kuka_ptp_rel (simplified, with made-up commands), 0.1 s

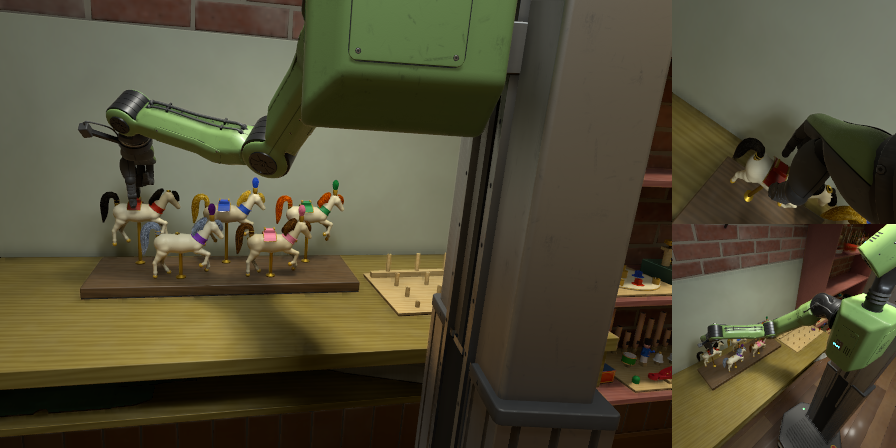R joints 23 40 77 -87 65, 515 -555 177, 1 -6 -100, 22 -97 6, 28, tips 15 16 124, 15 75 126, 7 44 70, -10 40 64. Torso joints 811. Base. Camera 107 490 412, -4 -97 -25, -100 2 7

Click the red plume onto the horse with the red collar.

PTP_REL {A1 0.08, A2 0.07, A3 0.09, A4 -0.16, A5 -0.07}
GRIP(26.1)
